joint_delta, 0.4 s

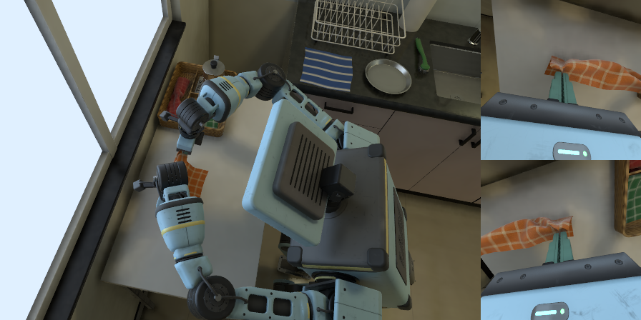R joints 142 30 -90 85 -82 96 -124, 588 -155 181, 15 0 -99, -1 -100 0, 2. L joints 140 14 -87 75 97 -96 62, 588 45 180, 15 -1 -99, -1 -100 0, 2. Torso joints 310. Base. Camera 368 420 1183, 3 -50 -87, -98 -19 7

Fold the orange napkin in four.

R466469486426462464452498 L476473470420475543442498 B500500500
